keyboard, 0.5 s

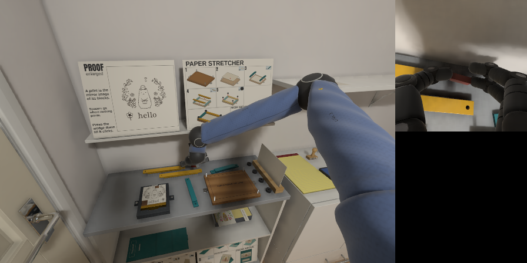R -24 609 754, -8 71 70, 96 -15 26, 31, tips 0 -27 158, 15 23 158, -15 29 160. Base. Head -16 28. Camera 640, 0 47 88, 100 0 0

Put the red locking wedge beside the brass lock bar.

> r18 s4 x15
